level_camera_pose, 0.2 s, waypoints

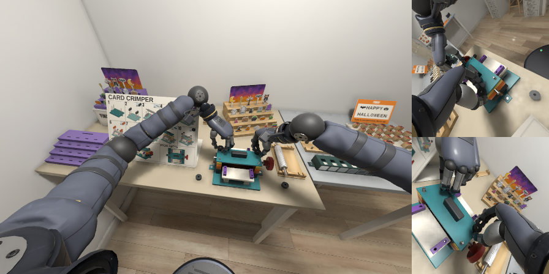R 212 411 374, 0 100 0, -27 0 96, 20, tips 16 28 125, 24 65 126, 6 62 125, -10 40 66, -21 39 60. L 59 411 391, 0 100 0, -90 0 45, 21, tips 15 -28 125, 24 -62 126, 7 -65 126, -10 -40 66, -21 -39 60. Base. Camera 523, 0 67 74, 100 0 0
R553603343500600500473500596020t500500500i500500500m500500500r500500500l500500500 L515603348500600500410500545021t500500500i500500500m500500500r500500500l500500500 B500500500

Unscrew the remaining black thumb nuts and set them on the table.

R553603343500600500473500596002t502527489i498484494m499487494r500500497l500500498 L515603348500600500411500545011t501490497i500506499m500507497r500500499l500500499
